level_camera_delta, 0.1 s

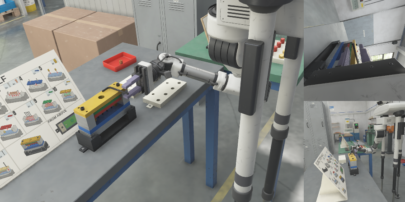R -142 548 889, -61 0 -79, 1 -100 -1, 30. Base. Camera 698, -6 56 83, 99 10 0

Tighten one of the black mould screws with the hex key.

R492501489500500500500 B500500500
